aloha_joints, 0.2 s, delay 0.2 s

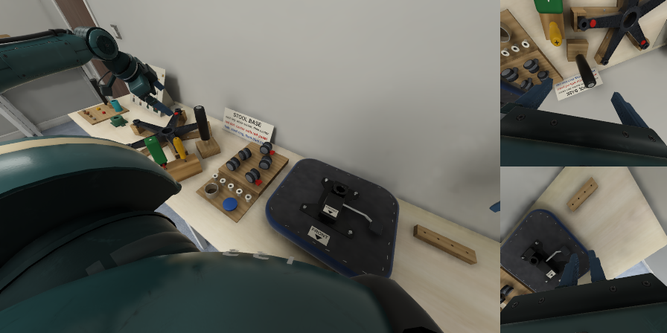R joints 90 46 -75 95 -95 103 -104, 503 -244 313, 10 -5 -99, -47 -88 -1, 20. L joints 59 113 -57 97 103 -58 -45, 371 625 341, 55 10 -83, 42 82 38, 110. Torso joints 410. Base. Head 37 46. Camera 94 48 589, 56 42 -72, 60 -80 0
[1.027, 1.967, -1.001, 1.695, 1.793, -1.007, -0.778, 1.00, 1.576, 0.809, -1.312, 1.663, -1.652, 1.801, -1.820, 0.18, 0.410, 0.000, 0.000, 0.000, 0.643, 0.798]

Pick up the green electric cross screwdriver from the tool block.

[1.032, 2.058, -1.074, 1.617, 1.955, -1.258, -0.810, 1.00, 1.577, 0.808, -1.312, 1.662, -1.653, 1.801, -1.820, 0.18, 0.410, 0.000, 0.000, 0.000, 0.643, 0.798]
